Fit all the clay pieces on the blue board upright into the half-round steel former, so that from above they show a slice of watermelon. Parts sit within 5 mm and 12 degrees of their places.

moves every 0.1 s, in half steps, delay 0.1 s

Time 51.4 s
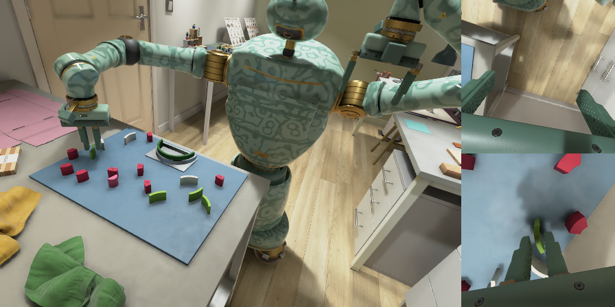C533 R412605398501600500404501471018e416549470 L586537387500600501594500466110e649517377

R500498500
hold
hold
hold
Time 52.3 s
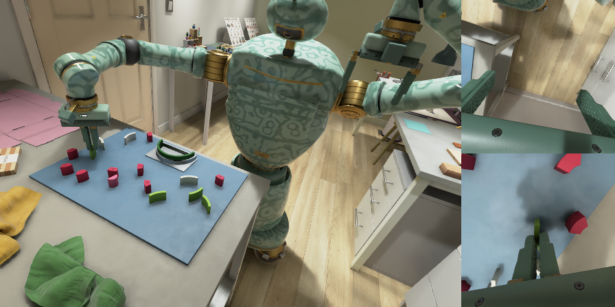C533 R412605398501600500404501471006e416549470 L586537387500600501594500466110e649517377

R500474500
R501458501
R504450504500502500500
R521454504500510500500
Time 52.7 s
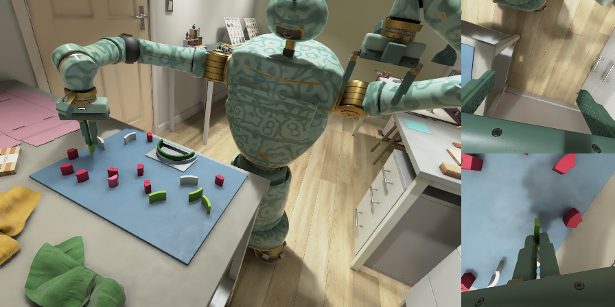C533 R412598398501600500404501471006e416548470 L586537387500600501594500466110e649517377

R542468505501522496500
R571484508501536493500
R598494512501548490500
R610498513501554487500
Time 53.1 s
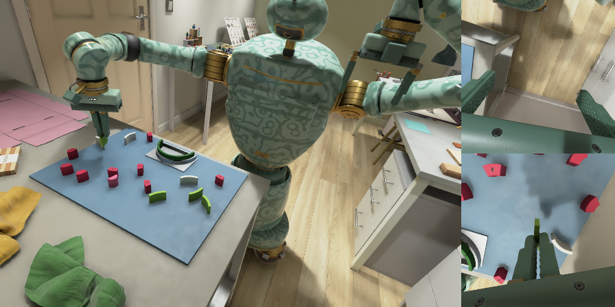C533 R423593399504600500400504491006e416546470 L586537387500600501594500466110e649517377

R613498513500556486500
R615500512497556486500
R613500510496556487500
R613502510494556486500
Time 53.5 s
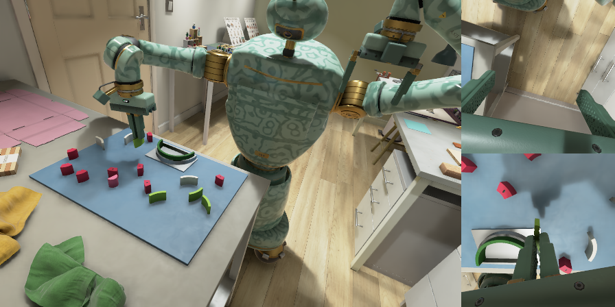C533 R447593402512599496406512532006e416549471 L586537387500600501594500466110e649517377

R613502510493554487500e501504484
R608504510493552487500
R596504507493548490500
R568504505496534493500
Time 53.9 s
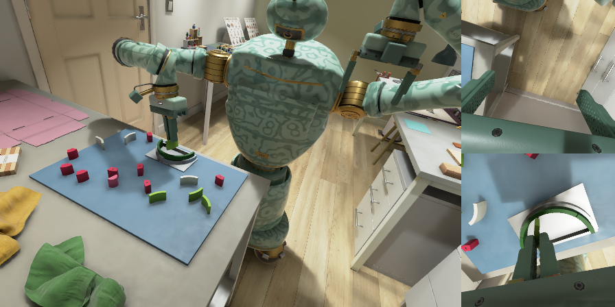C533 R470594404515598486427521565006e416550467 L586537387500600501594500466110e649517377

R540502502497520494500
R517500503
hold
hold
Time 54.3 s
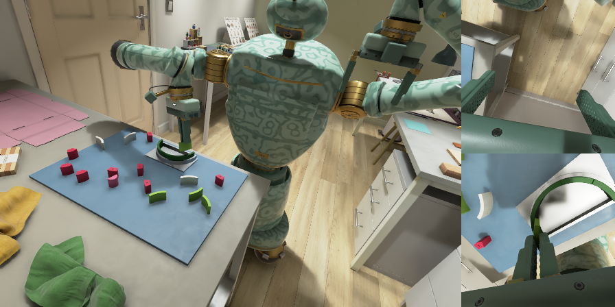C533 R478594404515597482437524574006e417551463 L586537387500600501594500466110e649517377

hold
R500504500
R500510500499500501500
R500516500
R500518500
